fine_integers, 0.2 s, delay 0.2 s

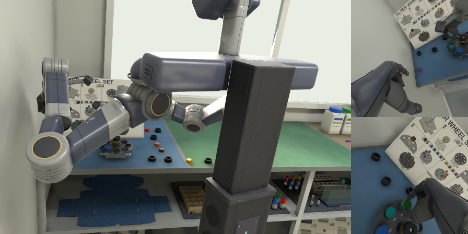R 546 186 80, 0 0 -100, 100 8 0, 10, tips 15 29 124, 16 64 125, 6 45 63, -10 42 56, -22 41 51. L 372 420 217, 0 0 -100, -100 0 0, 54, tips 15 1 124, 15 -94 125, 6 -43 75, -10 -40 66, -21 -39 59. Base. Camera -666 556 613, 82 -48 -32, -47 -88 11
54560,18553,8036,21344,23030,-17,987,1528,2922,12433,1570,6358,12537,630,4461,6289,-1049,4218,5628,-2185,4124,5146,37242,42013,21690,22252,-22151,-10,5438,1495,79,12449,1459,-9388,12548,601,-4330,7463,-986,-4000,6614,-2115,-3930,5938,0,0,0

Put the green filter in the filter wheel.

54502,18547,7435,21342,23032,10,0,1631,4187,12114,1748,5061,12138,629,4463,6281,-1024,4199,5620,-2120,4081,5177,37219,42062,21677,22252,-22153,-9,5473,1503,135,12441,1462,-9407,12545,601,-4355,7408,-991,-3991,6614,-2086,-3934,5943,-1,-17,-2
